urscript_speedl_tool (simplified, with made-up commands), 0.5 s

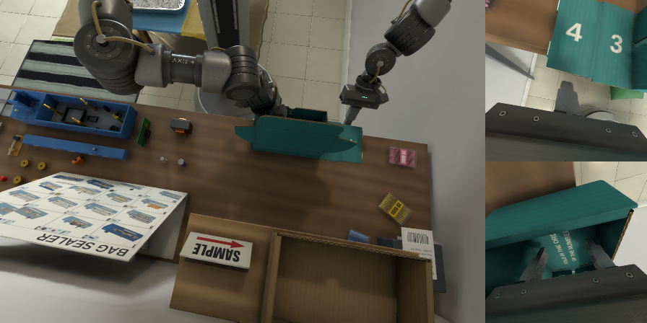R 95 643 279, 39 92 -7, 16 1 99, 70. L 337 700 321, -13 84 -52, -98 -5 17, 0. Base. Camera 1456, -3 97 26, 100 3 0

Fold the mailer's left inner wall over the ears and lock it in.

right: speedl(in_tool([0.011, -0.001, 0.032, 0.00, -0.01, 0.01]), a=5)
right: rq_move(93)
left: speedl(in_tool([0.010, -0.001, 0.027, 0.00, 0.01, 0.02]), a=5)
left: rq_move(255)
set_base([0.000, 0.000, 0.000])
